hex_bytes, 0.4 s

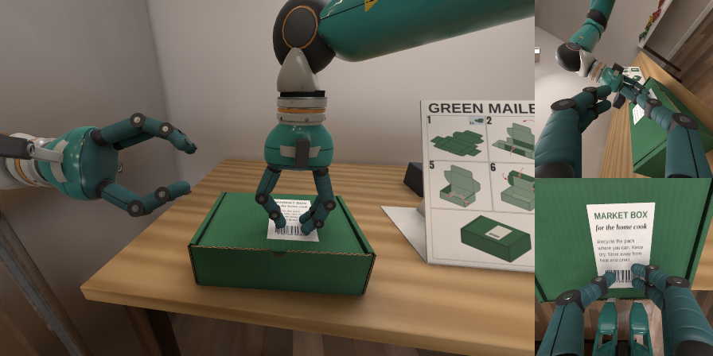R 41 175 248, 0 100 0, 100 0 -6, 21, tips 0 -20 145, 12 18 147, -12 18 147. L -109 78 221, 100 2 -2, -3 89 -46, 35, tips 0 27 146, 12 -25 147, -12 -25 147. Base. Head 8 23. Camera 271, 0 39 92, 100 0 0

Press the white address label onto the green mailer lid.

7FD7FB81A7938017F9D5A800800800800800800800800800800800800800800800B85800800800800800800800800800800800800800800
